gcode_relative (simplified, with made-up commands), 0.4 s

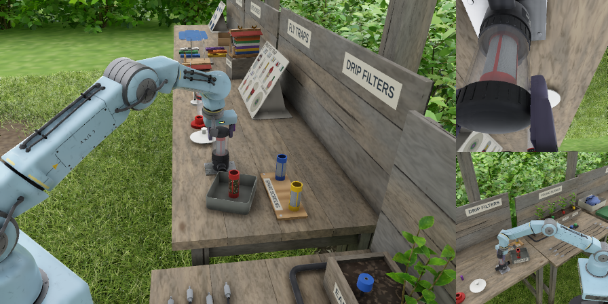R 765 24 133, 13 16 -98, -80 60 0, 60. Camera -60 -641 669, 71 51 -49, 59 -81 1

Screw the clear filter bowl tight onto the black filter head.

G91 G1 X10.6 Y5.9 Z0.0 A-0.2 B0.0 C-23.1 S47.2
